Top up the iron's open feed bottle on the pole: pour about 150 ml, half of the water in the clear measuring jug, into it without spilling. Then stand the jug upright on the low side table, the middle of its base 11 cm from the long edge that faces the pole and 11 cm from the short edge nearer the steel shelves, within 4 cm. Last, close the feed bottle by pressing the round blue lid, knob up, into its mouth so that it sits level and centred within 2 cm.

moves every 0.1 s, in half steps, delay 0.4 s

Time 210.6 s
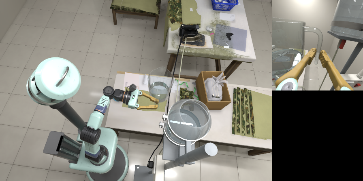C563 R529687325597503476476507403010e454693292

R498452499e500456500
R498456499e499456497
R499456497e499456497
R499454497e501456498
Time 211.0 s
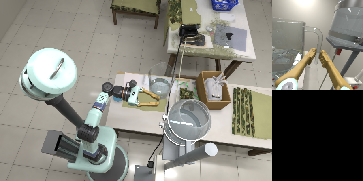C563 R529677324597503476476507403010e453684291

R499452497e500456500
R498454499e500456500
R498454499e500456500
R498454499e501456498
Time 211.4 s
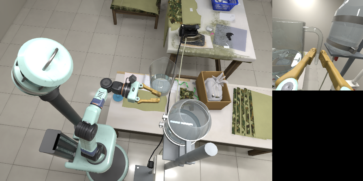C563 R529668325597503476476507403010e453674291

R499452497e501456498
R499452497e501456498
R499454497e499456497
R498456499e501456498
